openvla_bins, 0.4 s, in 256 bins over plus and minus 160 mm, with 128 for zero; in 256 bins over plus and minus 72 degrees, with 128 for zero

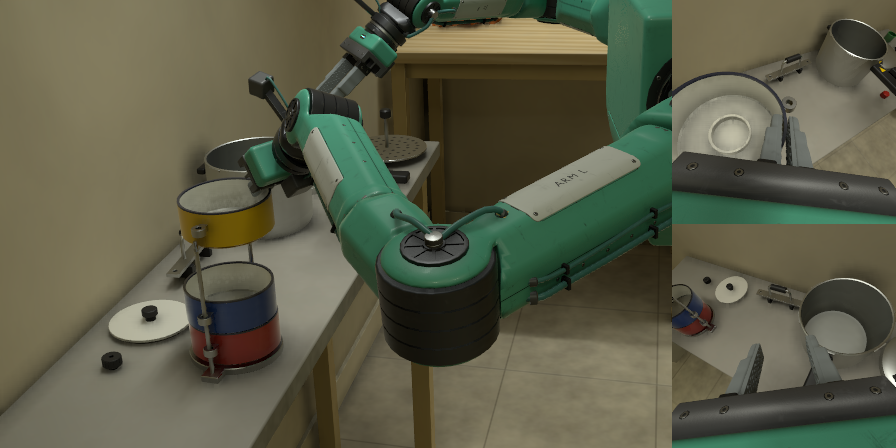R -12 -215 1636, -68 73 7, -30 -36 88, 49. L -101 -53 1332, -41 31 86, 81 -31 50, 6. Base. Camera 704, -7 -92 -39

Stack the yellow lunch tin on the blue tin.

128 128 128 128 128 128 113 124 138 134 128 127 128 0 128 128 128
